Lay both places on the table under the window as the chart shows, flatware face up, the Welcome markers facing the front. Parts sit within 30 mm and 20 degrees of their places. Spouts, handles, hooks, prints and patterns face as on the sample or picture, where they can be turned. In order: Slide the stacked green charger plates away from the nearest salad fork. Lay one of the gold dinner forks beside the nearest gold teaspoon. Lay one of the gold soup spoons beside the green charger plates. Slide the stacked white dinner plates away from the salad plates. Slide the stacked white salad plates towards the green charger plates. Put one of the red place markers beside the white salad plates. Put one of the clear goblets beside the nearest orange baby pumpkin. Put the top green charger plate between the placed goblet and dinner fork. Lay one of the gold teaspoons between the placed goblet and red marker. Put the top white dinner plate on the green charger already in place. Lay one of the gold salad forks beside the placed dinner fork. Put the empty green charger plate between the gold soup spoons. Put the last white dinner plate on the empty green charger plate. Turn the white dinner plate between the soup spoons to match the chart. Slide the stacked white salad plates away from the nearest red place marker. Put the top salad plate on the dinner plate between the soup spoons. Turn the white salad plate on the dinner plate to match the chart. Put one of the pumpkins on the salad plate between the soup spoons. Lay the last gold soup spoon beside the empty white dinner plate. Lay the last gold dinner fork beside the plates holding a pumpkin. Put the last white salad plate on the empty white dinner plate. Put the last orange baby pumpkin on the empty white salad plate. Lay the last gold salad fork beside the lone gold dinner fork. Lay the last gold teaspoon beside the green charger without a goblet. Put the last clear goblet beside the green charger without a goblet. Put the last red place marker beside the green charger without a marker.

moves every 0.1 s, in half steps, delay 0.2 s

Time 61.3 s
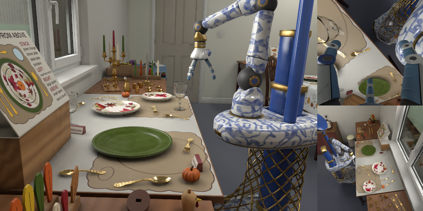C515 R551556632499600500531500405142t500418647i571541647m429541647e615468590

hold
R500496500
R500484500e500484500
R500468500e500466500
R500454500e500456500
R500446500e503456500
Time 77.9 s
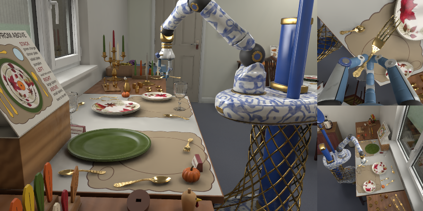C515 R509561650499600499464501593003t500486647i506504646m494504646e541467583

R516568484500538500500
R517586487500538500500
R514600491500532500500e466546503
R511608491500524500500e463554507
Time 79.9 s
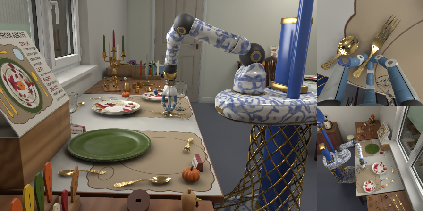C515 R512608646499600499501501600006t500484647i507505647m492505646e526491588

R500436500t500495500i506503500m494503500
R500416500t500491500i512506500m489506500
R500402500t500493499e528450468
R500396500t500497499m493504500
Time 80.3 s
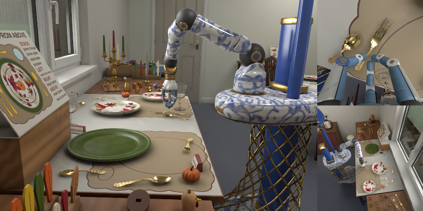C515 R512596646498600499501501600018t500479647i513508646m487508646e530483585

R500400500
R500408500t500501500
R500426500
R500448500
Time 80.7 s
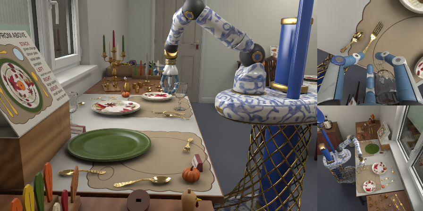C515 R513575646498600499501501600030t500476646i520511647m481512646e537473580

R500474500
R499490502
hold
R500500500
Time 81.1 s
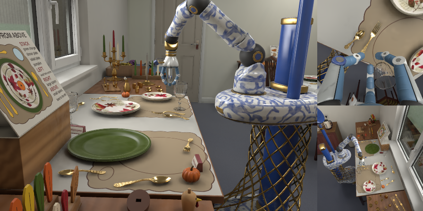C515 R513568646499600499501501600030t500477646i520512647m480512646e539470579

hold
B504497497
B511493491
B519488484
B525483478
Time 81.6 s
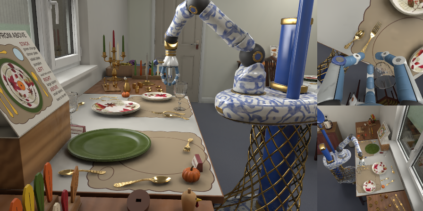C515 R512568648498600499502501600030t500477646i520512647m480512646e537470580

B531478473
B537474468
B541472465
B543470463
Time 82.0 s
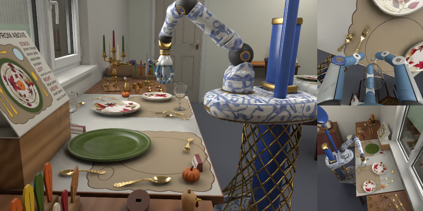C515 R502568660498600499510501600030t500477646i520512647m480512646e523470591

B544469462
B544469462
B542471464
B538473467
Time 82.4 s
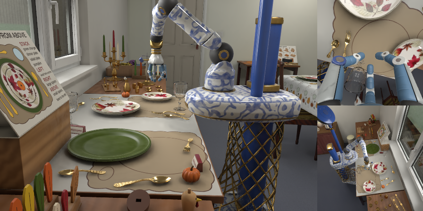C515 R489568680499600499521501598030t500477646i520512647m480512646e502470608

B533477470
B528481475
B522485481
B514490488
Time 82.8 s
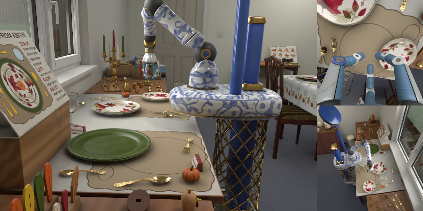C515 R481568696499600499529501596030t500477646i520512647m480512646e488470624

B506496495
hold
hold
hold
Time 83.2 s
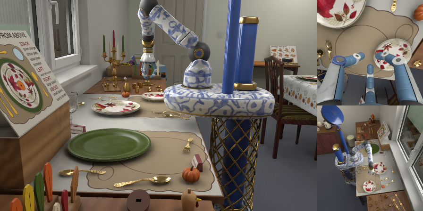C515 R480568700499600500531501595030t500477646i520512647m480512646e485470628

hold
hold
R486500495501492498500
R471500492503484500500
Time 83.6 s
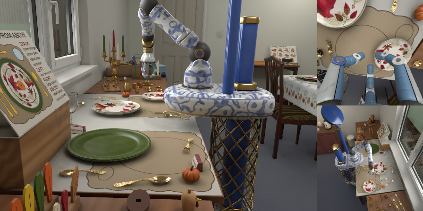C515 R480568700499600500531501595030t500477646i520512647m480512646e485470628

R453502486506474499500
R441502482506468499500
R435504480506464499500
R432506478507462500500
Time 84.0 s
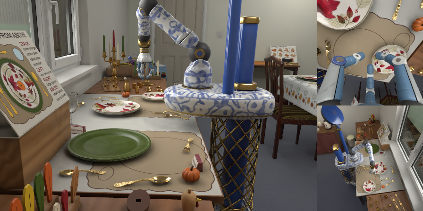C515 R469569697499600503512497599030t500477646i520512647m480512646e484470624

R434506479507462500500
R431506480507462500500e488512479
R431508480506462502500e487512481
R432510478508462503500
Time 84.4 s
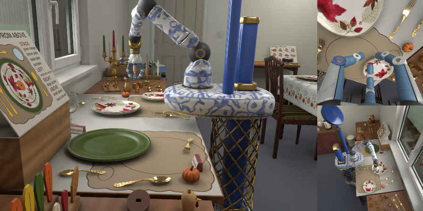C515 R457570693498600507488493599030t500477646i520512647m480512646e482472620

R434510479508462503500
R434512479508462503500
R432512481506462505500
R432514481506462505500
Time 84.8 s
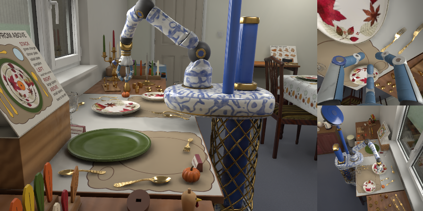C515 R443572689494599512461487591030t500477646i520512647m480512646e480474617

R432514481505462504500
R432516478504462505500
R434516479505462506500e487520501
R432516481505462506500
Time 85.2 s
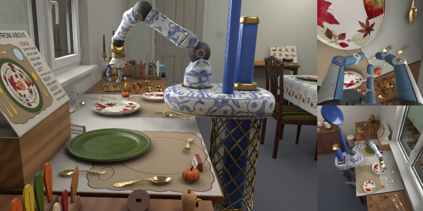C515 R428575685489598513438483577030t500477646i520512647m480512646e477477617

R431518480505462506500
R432520481504462508500
R434520482504462508500
R434522482503462507500
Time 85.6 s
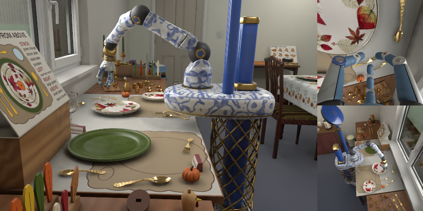C515 R412579680480597512419477554030t500477646i520512647m480512646e475482619

R432522481503462507500
R432524481503462510500
R434524482503462510500
R434526482501462508500
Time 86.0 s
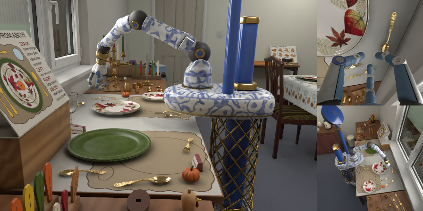C515 R398584676472596508409471529030t500477646i520512647m480512646e472489623

R437526482500464507500
R443524483500468507500
R455520487500474507500
R469514492501482506500
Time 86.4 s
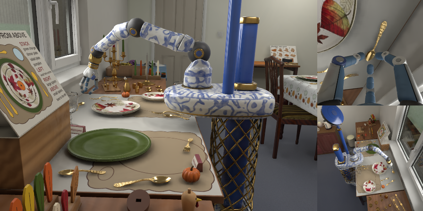C515 R385589672467594501406467506030t500477646i520512647m480512646e469499629

R482506497500490503500
R494502498
hold
hold
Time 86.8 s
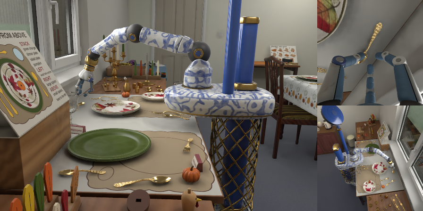C515 R382591671466594499406466500030t500477646i520512647m480512646e468503632

hold
hold
R494514501
R490532503
R485550504500498500500
